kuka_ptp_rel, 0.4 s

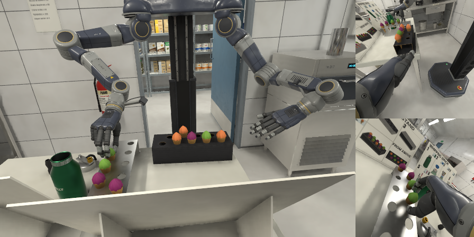R joints 64 78 -132 104 -11 -53 114, 515 -296 91, 36 -7 -93, 91 -19 36, 48, tips 15 15 124, 24 78 126, 7 78 125, -10 40 66, -21 39 60. L joints 60 43 -55 57 75 -110 -77, 384 319 57, -44 -14 -89, -25 97 -3, 28, tips 55 -104 74, 27 -140 101, 5 -154 102, -17 -145 97, -40 -123 85. Torso joints 691. Base. Camera 1067 -94 434, -91 4 -40, 7 100 -4

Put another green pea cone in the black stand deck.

R: PTP_REL {A1 -0.05, A2 -0.05, A3 0.02, A4 -0.14, A5 0.00, A6 0.06, A7 0.00}
R: GRIP(25.8)
R: SET_thumb({thumb_x 0.8, thumb_y 11.9, thumb_z 0.0})
R: SET_index({index_x 0.0, index_y -13.0, index_z 0.0})
R: SET_middle({middle_x 0.0, middle_y -12.6, middle_z -0.9})
L: PTP_REL {A1 -0.03, A2 0.02, A3 0.01, A4 -0.05, A5 0.01, A6 0.01, A7 -0.01}
L: GRIP(28.3)
